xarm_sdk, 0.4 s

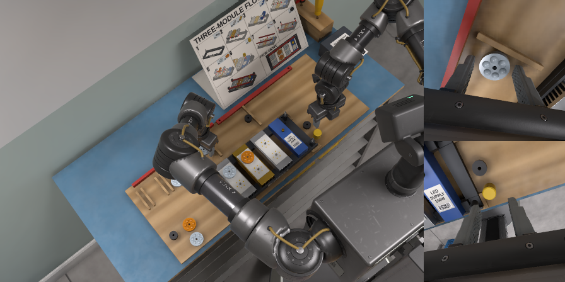R 402 -149 114, 0 0 -100, -5 -100 0, 41. L 592 204 28, 0 0 -100, -95 -33 0, 57. Base. Camera -57 468 1499, 40 -18 -90, -57 -82 -9
right.set_servo_cartesian([401.8, -149.3, 113.8, 180.0, 0.1, -3.0])
right.set_gripper_position(316)
left.set_servo_cartesian([592.3, 203.9, 28.3, 180.0, -0.1, -70.9])
left.set_gripper_position(441)
base.move(0.0, 0.0, 0.0)

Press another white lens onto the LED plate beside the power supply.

right.set_servo_cartesian([401.8, -149.5, 113.9, 180.0, 0.1, -3.0])
left.set_servo_cartesian([592.1, 204.0, 26.6, 179.9, -0.1, -71.0])
left.set_gripper_position(246)
